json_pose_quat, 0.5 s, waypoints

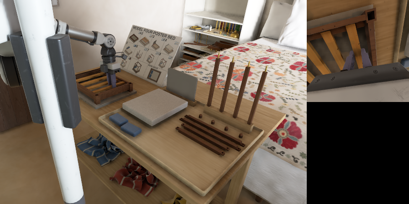R 796 -6 58, -7 -10 -99, -54 -83 13, 21. Base. Camera -222 -400 571, 86 15 -49, 20 -98 5
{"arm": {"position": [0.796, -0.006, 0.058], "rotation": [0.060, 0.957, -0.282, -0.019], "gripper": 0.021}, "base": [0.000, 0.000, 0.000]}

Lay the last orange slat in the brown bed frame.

{"arm": {"position": [0.794, -0.007, 0.054], "rotation": [-0.002, 0.959, -0.283, 0.002], "gripper": 0.011}}
